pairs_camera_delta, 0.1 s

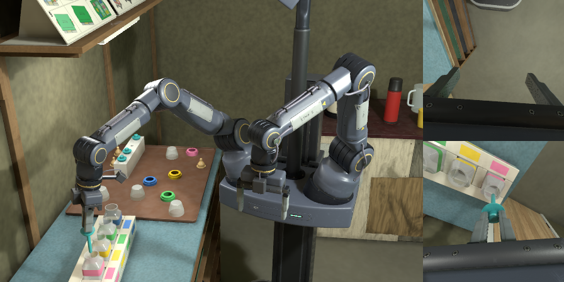R -348 235 1333, -13 93 34, 46 36 -81, 17. L 137 188 1295, 2 91 41, 93 14 -34, 110. Base. Camera 988, -1 -91 -41

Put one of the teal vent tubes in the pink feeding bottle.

R: position x=+1 y=+23 z=+12 grip=-2 | L: position x=+0 y=+0 z=+0 rotation rx=+0.0 ry=+0.0 rz=+0.0 | base forward=+0 left=+0 turn_left=+0.0
